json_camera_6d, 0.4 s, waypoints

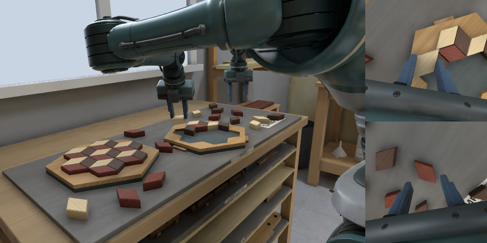R 234 -98 1138, 3 96 28, 100 -4 5, 51. L -12 -24 895, 9 78 61, 98 4 -20, 35. Base. Camera 314, -2 -96 -28
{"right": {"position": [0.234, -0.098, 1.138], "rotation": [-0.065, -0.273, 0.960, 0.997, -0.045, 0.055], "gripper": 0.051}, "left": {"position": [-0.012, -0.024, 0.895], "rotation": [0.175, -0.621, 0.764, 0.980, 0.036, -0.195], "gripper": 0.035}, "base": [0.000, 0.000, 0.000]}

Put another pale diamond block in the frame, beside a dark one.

{"right": {"position": [0.234, -0.093, 1.140], "rotation": [-0.065, -0.273, 0.960, 0.997, -0.045, 0.055], "gripper": 0.051}, "left": {"position": [-0.012, -0.017, 0.896], "rotation": [0.179, -0.621, 0.764, 0.979, 0.035, -0.201], "gripper": 0.000}, "base": [0.000, 0.000, 0.000]}
